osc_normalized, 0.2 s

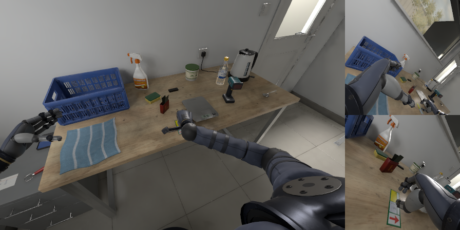R 601 -274 33, 43 -14 -89, 85 -27 45, 25, tips 15 27 124, 24 67 125, 6 67 125, -10 40 66, -22 40 59. L 563 215 251, 12 -99 -10, -97 -9 -21, 96, tips 15 12 123, 21 -106 124, 4 -106 125, -13 -107 122, -28 -104 102. Camera 126 -31 590, 67 -28 -69, -38 -92 0

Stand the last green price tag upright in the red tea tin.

[-0.006, 0.001, -0.053, 0.000, 0.000, 0.000, 0.47, 0.000, 0.000, 0.000, 0.000, 0.000, 0.000, 0.000, 0.000, 0.000, 0.000, 0.000, 0.000, 0.000, 0.000, 0.000, 0.000, 0.000, 0.000, 0.000, 0.000, 0.000, -1.00, 0.000, 0.000, 0.000, 0.000, 0.000, 0.000, 0.000, 0.000, 0.000, 0.000, 0.000, 0.000, 0.000, 0.000, 0.000]
